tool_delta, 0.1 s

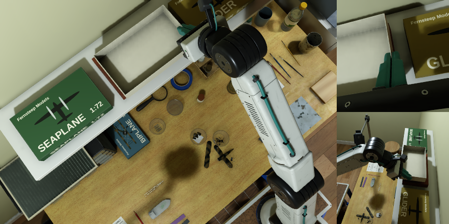R 37 699 345, -44 71 55, 78 0 62, 0. Camera 1475, 0 98 19, 100 0 0

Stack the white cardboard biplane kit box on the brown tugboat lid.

R501499504500500500501
